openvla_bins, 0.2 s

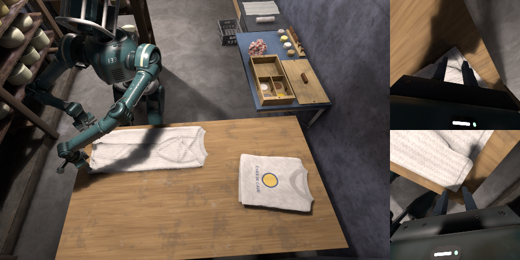R -619 4 1200, 3 53 85, -67 64 -37, 34. L -585 199 1080, 2 52 86, -70 -61 38, 34. Base. Camera 1060, -3 -52 -85

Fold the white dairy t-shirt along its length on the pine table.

132 129 129 128 128 128 79 125 129 129 128 125 123 79 128 128 128
